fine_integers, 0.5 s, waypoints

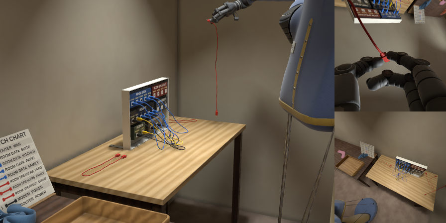R 308 -1138 1533, 87 27 -41, -5 87 48, 0, tips 0 -27 167, 15 0 171, -15 -25 119. Base. Camera 655 1443 1573, -3 -97 -23, -100 3 0
30808,-113755,153260,2565,20191,5496,0,0,-2656,16731,1517,27,17145,-1517,-2539,11878,0,0,0

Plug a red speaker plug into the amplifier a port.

31057,-115488,142211,2667,20755,5374,12,0,-1355,16228,1517,-2291,15514,-1517,-2541,11863,4,1,4
